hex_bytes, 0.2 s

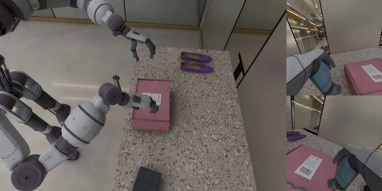R 6 917 543, 15 97 18, 98 -12 -13, 60, tips 21 18 153, 30 98 155, 6 98 154. L 5 889 888, 23 87 -43, -97 24 -4, 66, tips 21 -15 153, 30 -101 155, 6 -101 154. Base. Camera 1107, 0 83 56, 100 0 0

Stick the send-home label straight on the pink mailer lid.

5CC7996F17709178347F9800800800800800800800800800800800800800800800727800800800800800800800800800800800800
